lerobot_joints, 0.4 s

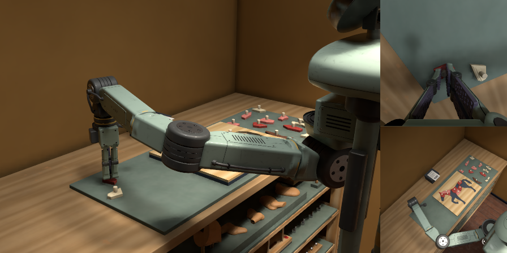R joints -61 101 85 76 80 98 102, 779 223 46, -1 0 -100, -88 47 1, 9. Torso joints 586. Base. Camera -169 979 617, 61 -72 -34, -76 -65 0
{"j1.pos": -60.7, "j2.pos": 101.4, "j3.pos": 85.1, "j4.pos": 75.7, "j5.pos": 79.8, "j6.pos": 97.9, "j7.pos": 101.9, "grip.pos": 8, "t1.pos": 586.5, "forward.pos": 0.0, "left.pos": 0.0, "turn_left.pos": 0.0}

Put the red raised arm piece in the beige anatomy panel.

{"j1.pos": -60.1, "j2.pos": 103.7, "j3.pos": 83.6, "j4.pos": 73.9, "j5.pos": 78.2, "j6.pos": 100.2, "j7.pos": 102.7, "grip.pos": 0, "t1.pos": 586.5, "forward.pos": 0.0, "left.pos": 0.0, "turn_left.pos": 0.0}
